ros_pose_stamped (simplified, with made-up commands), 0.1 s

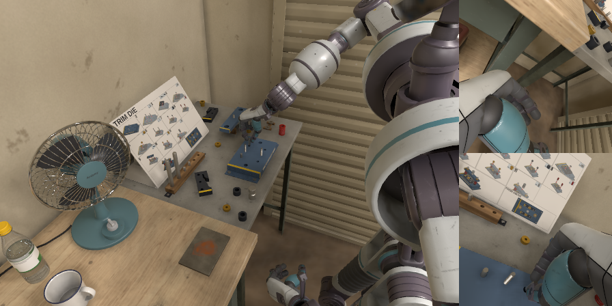R 484 -434 934, 3 -1 -100, 96 -29 3, 0, tips 21 46 152, 24 71 154, 9 55 79. L 220 25 778, -20 -90 -39, -87 -2 49, 40, tips 21 -27 153, 30 -88 155, 6 -88 154. Base. Camera 211 596 1695, 26 -74 -62, -95 -31 -4
right_pose: {position: {x: 0.4838, y: -0.4338, z: 0.9344}, orientation: {x: 0.804, y: 0.595, z: 0.010, w: 0.011}}
right_gripper: {position: 0.0000}
right_thumb: {thumb_x: 0.0214, thumb_y: 0.0459, thumb_z: 0.1524}
right_index: {index_x: 0.0243, index_y: 0.0713, index_z: 0.1543}
right_middle: {middle_x: 0.0090, middle_y: 0.0553, middle_z: 0.0795}
left_pose: {position: {x: 0.2205, y: 0.0249, z: 0.7778}, orientation: {x: 0.681, y: -0.483, z: 0.213, w: 0.508}}
left_gripper: {position: 0.0404}
left_thumb: {thumb_x: 0.0213, thumb_y: -0.0273, thumb_z: 0.1531}
left_index: {index_x: 0.0297, index_y: -0.0880, index_z: 0.1549}
left_middle: {middle_x: 0.0059, middle_y: -0.0881, middle_z: 0.1544}
base: {forward: 0.0000, left: 0.0000, turn_left: 0.000}

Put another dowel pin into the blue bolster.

right_pose: {position: {x: 0.4843, y: -0.4336, z: 0.9309}, orientation: {x: 0.804, y: 0.595, z: 0.010, w: 0.011}}
right_thumb: {thumb_x: 0.0224, thumb_y: 0.0527, thumb_z: 0.1503}
right_index: {index_x: 0.0251, index_y: 0.0648, index_z: 0.1522}
right_middle: {middle_x: 0.0090, middle_y: 0.0548, middle_z: 0.0796}
left_pose: {position: {x: 0.2206, y: 0.0250, z: 0.7778}, orientation: {x: 0.681, y: -0.483, z: 0.213, w: 0.508}}
left_thumb: {thumb_x: 0.0207, thumb_y: -0.0271, thumb_z: 0.1531}
base: {forward: 0.0002, left: 0.0000, turn_left: 0.000}
